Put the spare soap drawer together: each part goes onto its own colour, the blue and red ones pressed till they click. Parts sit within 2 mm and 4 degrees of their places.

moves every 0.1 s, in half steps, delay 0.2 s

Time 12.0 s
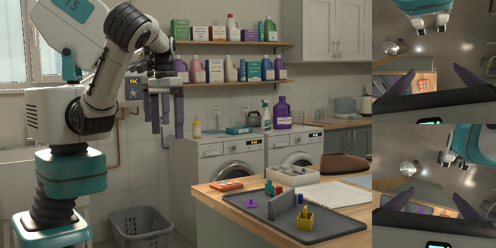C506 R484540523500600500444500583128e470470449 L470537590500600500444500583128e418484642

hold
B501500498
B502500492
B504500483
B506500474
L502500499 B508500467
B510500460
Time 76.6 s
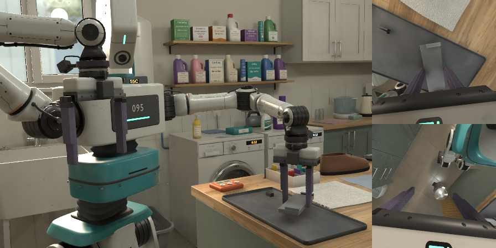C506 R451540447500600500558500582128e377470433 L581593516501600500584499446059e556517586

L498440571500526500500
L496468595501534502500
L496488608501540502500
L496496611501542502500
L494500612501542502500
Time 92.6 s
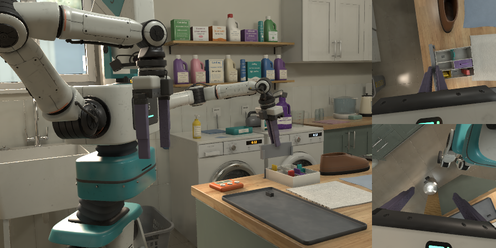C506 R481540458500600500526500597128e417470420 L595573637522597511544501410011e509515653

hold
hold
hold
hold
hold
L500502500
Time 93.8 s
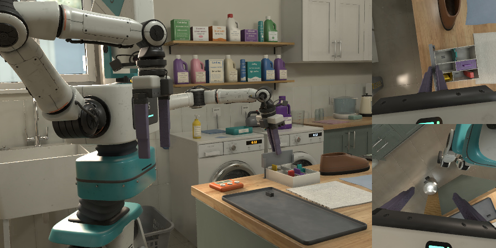C506 R481540458500600500526500597128e417470420 L595581637522597511544500410011e509517654

L500506500
hold
hold
L499500498
hold
L500502500
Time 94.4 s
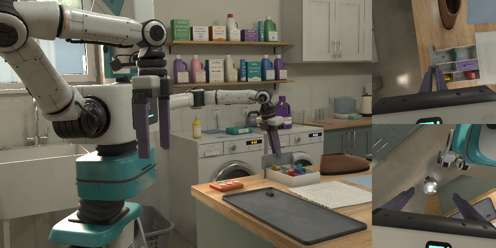C506 R481540458500600500526500597128e417470420 L595583637522597511544500410011e509518654

L500508500
L500518500
L500528500
L500534500
L500530500
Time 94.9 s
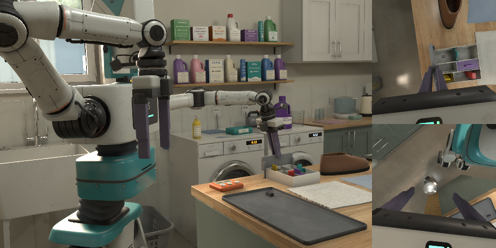C506 R481540458500600500526500597128e417470420 L595585637522597511544500410011e509519654

L500522500
L500514500
L500508500
hold
hold
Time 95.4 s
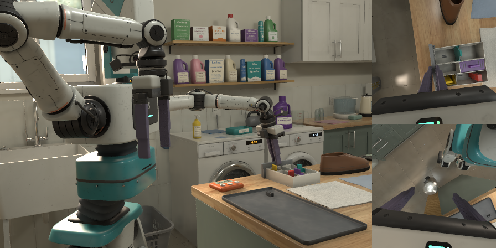C506 R481540458500600500526500597128e417470420 L595592637522597511544500410011e509520654

hold
hold
hold
hold
hold
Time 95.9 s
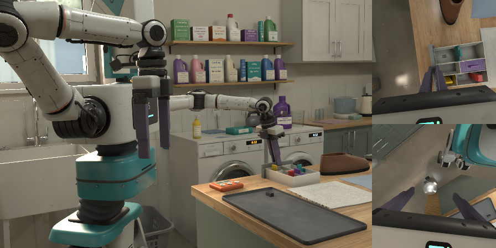C506 R481540458500600500526500597128e417470420 L595592637522597511544500410011e509521654

L500500500500500500537
hold
hold
hold
hold
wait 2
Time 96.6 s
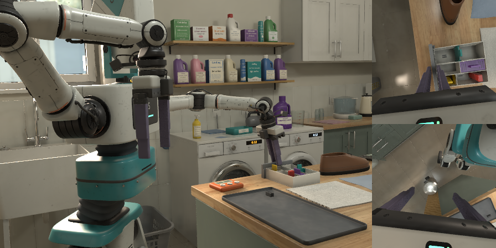C506 R481540458500600500526500597128e417470420 L595592637522597511544500410029e509521654

hold
L500494500
L500482500
L500464500
L502442499
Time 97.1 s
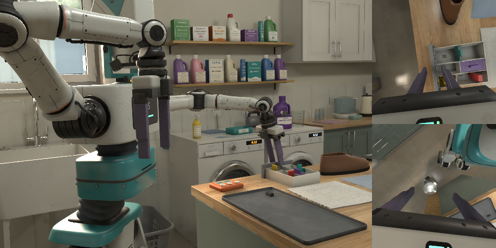C506 R481540458500600500526500597128e417470420 L595592637522597511544500410048e509520654

L502430499
L500426500
L500436500
L500456500
L500476500
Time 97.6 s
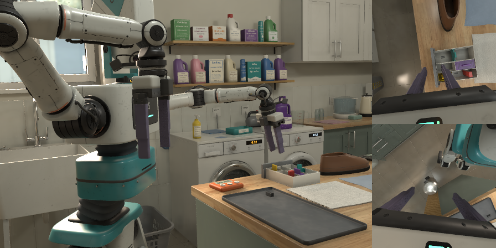C506 R481540458500600500526500597128e417470420 L595576637522597511544500410048e509517654

hold
hold
hold
hold
hold
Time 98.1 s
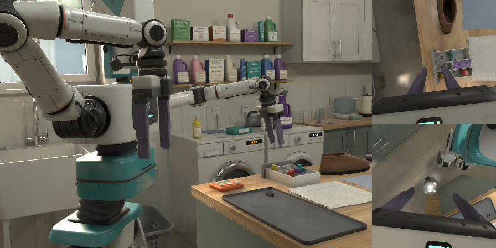C506 R481540458500600500526500597128e417470420 L595570637522597511544500410048e510515653

L500500500
hold
hold
hold
hold
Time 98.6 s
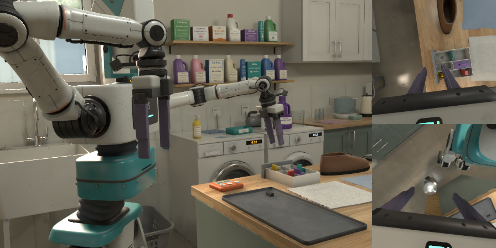C506 R481540458500600500526500597128e417470420 L595570637522597511544500410048e510515653

hold
hold
hold
hold
hold
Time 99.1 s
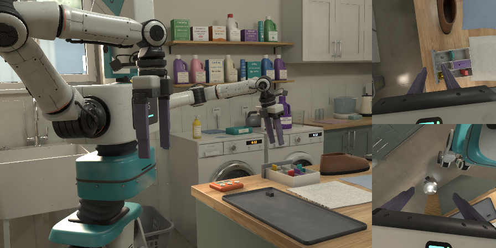C506 R481540458500600500526500597128e417470420 L595570637522597511544500410048e510515653

done
